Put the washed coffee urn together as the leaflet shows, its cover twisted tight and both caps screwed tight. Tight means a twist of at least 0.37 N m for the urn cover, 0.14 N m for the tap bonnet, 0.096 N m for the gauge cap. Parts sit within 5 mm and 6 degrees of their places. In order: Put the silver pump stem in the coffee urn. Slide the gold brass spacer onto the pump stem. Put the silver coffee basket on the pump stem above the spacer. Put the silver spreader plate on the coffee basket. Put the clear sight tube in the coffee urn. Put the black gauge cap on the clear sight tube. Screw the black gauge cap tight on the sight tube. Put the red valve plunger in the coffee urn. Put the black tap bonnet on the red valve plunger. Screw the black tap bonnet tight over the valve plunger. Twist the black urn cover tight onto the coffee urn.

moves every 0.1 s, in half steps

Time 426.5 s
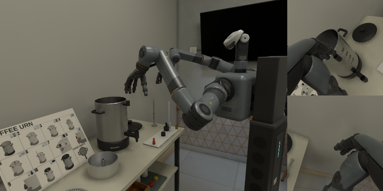C512 R537552615500600499436501577096t517487622i529606624m506607625r482607621e638517620 L493545493500600501564500423096t517513622i529394623m506393625r482393621e551558424

hold
R500496500 L500496500
R500484500e500484500 L500484500e500484500
R500466500e500466500 L500468500e502466499
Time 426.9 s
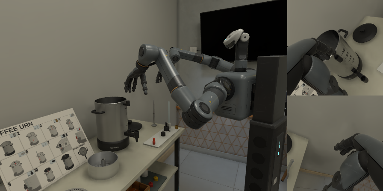C512 R536549615500600499436501577096t517487622i529606624m506607625r482607621e638516620 L493542493500600501564500423096t517513622i529394623m506393625r482393621e551556424

R502454499e500456500 L502454499e500456500
R502446499e499454498 L502446499e495452503
R500448500e499454498 L500448500e497454502
R500456500e500456500 L501454502e500456500
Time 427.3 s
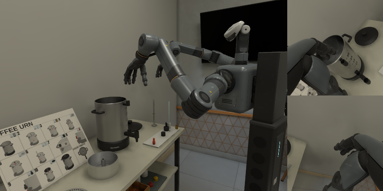C512 R537538615500600499436501577096t517487622i529606624m506607625r482607621e638506620 L493531492500600501564500423096t517513622i529394623m506393625r482393621e550546425

R500462500e501458502 L501460502e502458499
R501456502e500456500 L500456500e500456500
R501456502e500456500 L500456500e500458500
R500464500e501460502 L502464499e503460498
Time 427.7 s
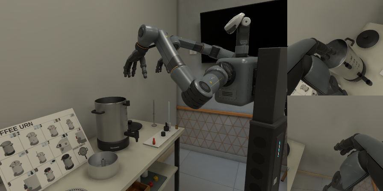C512 R537528615500600499436501577096t517487622i529606624m506607625r482607621e638496620 L493522493500600501564500423096t517513622i529394623m506393625r482393621e550536425

R500478500e501470502 L500478500e507472496
L500492500
hold
hold
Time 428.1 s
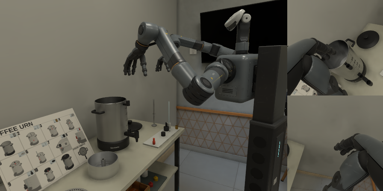C512 R537527615500600499436501577096t517487622i529606624m506607625r482607621e638492620 L493520492500600501564500423096t517513622i529394623m506393625r482393621e551533424

hold
hold
R502498499 B500500502
B500500509
B500500523
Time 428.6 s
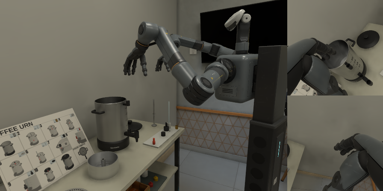C512 R536527614500600499436501577096t517487622i529606624m506607625r482607621e637492620 L493520491500600500565500424096t517513622i529394623m506393625r482393621e552533424

R499500498 B500500539
R497500495 L498500494 B500500552
B500500561
R500498496 L501500494 B500500568
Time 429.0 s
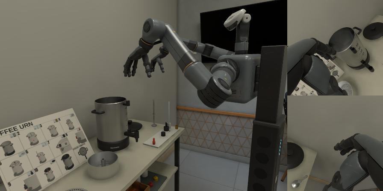C512 R521527597500600499425501566096t517487622i529606624m506607625r482607621e621492618 L497520470500600500575500434096t517513622i529394623m506393625r482393621e565533411

B500500572
R502498499 B500500573
B500500572
B500500568
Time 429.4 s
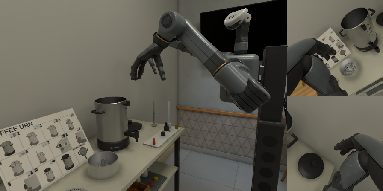C512 R505527568500600499413501548096t517487622i529606624m506607625r482607621e597492610 L509520438500600501588500452096t517513622i529394623m506393625r482393621e588533396

B500500560
R501500502 B500500550
R500500504 B500500538
R502500506 L499498506 B500500524
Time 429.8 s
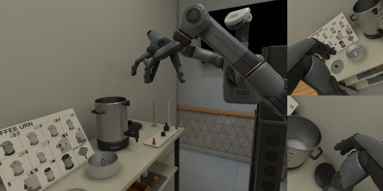C512 R497527545501600499406501534096t517487622i529606624m506607625r482607621e581492601 L522520417500600501594501466096t517513622i529394623m506393625r482393621e606533389

B501500510
R500500504 B509500501
R499500506 L498500504 B523500498
B537500498
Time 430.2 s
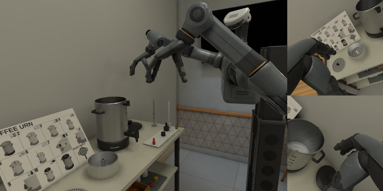C512 R494525544500600500405500532096t517487622i529606624m506607625r482607621e576492602 L520519417499600501595501468096t517513622i529394623m506393625r482393621e604533390

B544500499
B541500499
B529500499
hold
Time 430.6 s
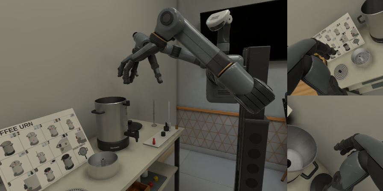C512 R474528551502600499406502533096t517487622i529606623m506607625r482607621e560492607 L500521424501600500595499468096t517513622i529394623m506393625r482393621e588533395

hold
hold
hold
hold
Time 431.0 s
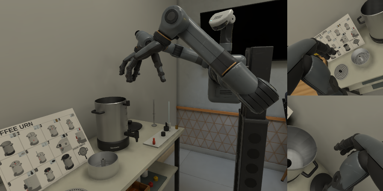C512 R478525550500600499405500532096t517487622i529606623m506607625r482607621e560492607 L505519422499600501595501468096t517513622i529394623m506393625r482393621e588533395

hold
hold
hold
hold
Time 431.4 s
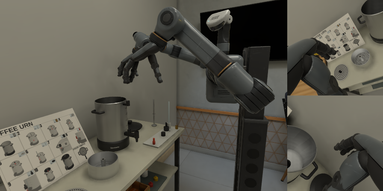C512 R476527551501600499405501533096t517487622i529606623m506607625r482607621e560492607 L502520423500600500595500468096t517513622i529394623m506393625r482393621e588533395

hold
hold
Le482516505
Le466534510
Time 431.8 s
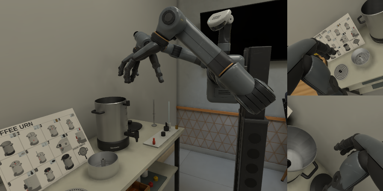C512 R476527551501600499405501533096t517487622i529606623m506607625r482607621e560492607 L502520423500600500595500468096t517513622i529394623m506393625r482393621e586534395

Le461538513
Le459536514
Le460536516
Le457532518
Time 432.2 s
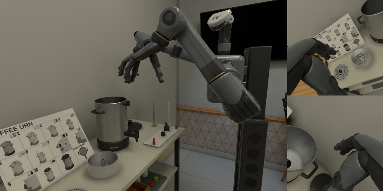C512 R476526550501600499405501533096t517487622i529606623m506607625r482607621e560492607 L503520423500600501595501468096t517513622i529394623m506393625r482393621e578542399

L498498501e463524516
Le482512509
hold
hold
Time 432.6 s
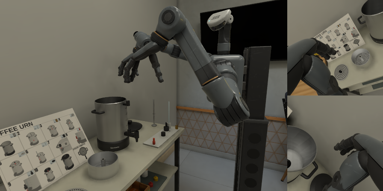C512 R476526551501600499405501533096t517487622i529606623m506607625r482607621e560492607 L502520423500600501595500468096t517513622i529394623m506393625r482393621e573546401

hold
hold
hold
Rr500495501
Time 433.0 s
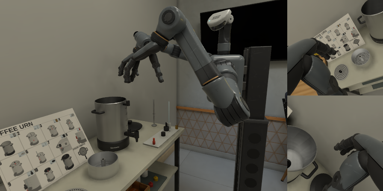C512 R476527551501600499405501533096t517487622i529606623m506607625r482607621e560492607 L502520423500600501595500468096t517513622i529394623m506393625r482393621e573546401

Rr502473499
Rr505441478
Rr504441453
Rr502464448
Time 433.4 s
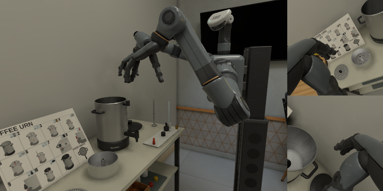C512 R476526551501600499405501533096t517487622i529606623m506607625r487550601e560492607 L502520423500600501595500468096t517513622i529394623m506393625r482393621e573546401

hold
Rr500499490
Rr500500497
R503504505t500504501i500496501m500496500
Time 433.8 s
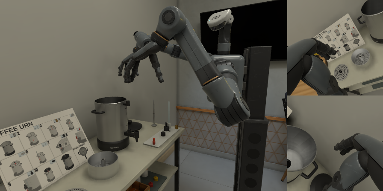C512 R476526551501600499405501533096t517487622i529606623m506607625r487540569e560492607 L502520423500600501595500468096t517513622i529394623m506393625r482393621e573546401

R511512514t500510502i499491501m500490500
R523524528t500511502i499489501m500488500
R539540551t500512501i499488500m500488500
R554556570t500511500i499488500m500488500
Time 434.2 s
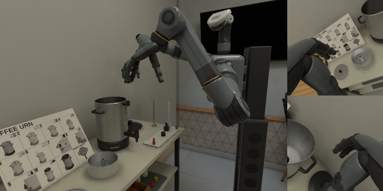C512 R481532557500600499405500533079t517499624i528594625m506595625r487540567e564494615 L502520423500600501595500468096t517513622i529394623m506393625r482393621e573546401

R565564580t500509500i499489500m500488500
R569566582t500510500i499488500m500488500
R569566582t500511500i499488500m500488500
R569566582502502499500t500510500i499488500m500488500
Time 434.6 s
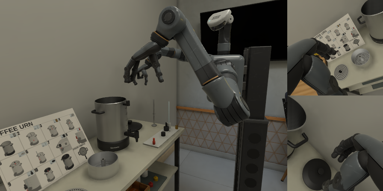C512 R496546575500600499405500533051t517511624i526579625m506580625r487540567e581500632 L502520423500600501595500468096t517513622i529394623m506393625r482393621e573546401

R569568582t500509500i499493500m500489500
R569568579t500509500i499494500m500495500
R569570579t500500499i500498500
R565566577499502498500t500509498i499493499m500494499r500500498
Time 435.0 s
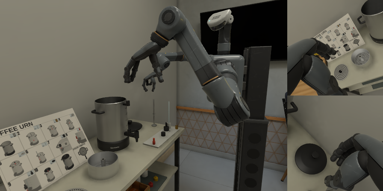C512 R511562592500600500406500534033t517521624i526570625m506571625r487540567e602503642 L502520423500600501595500468096t517513622i529394623m506393625r482393621e573546401

R558558565t500503500i500499500m500498500r500500499
R544546550t500506499i500497499m500497499
R527530531t500498500i500502500m500502500r500500501
R512514516t499500500
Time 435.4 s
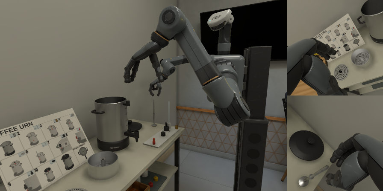C512 R521572603500600500406500534025t517525623i525567624m506568624r487540566e616503645 L502520423500600501595500468096t517513622i529394623m506393625r482393621e573546401

R503504505t500499501
hold
hold
R500500500
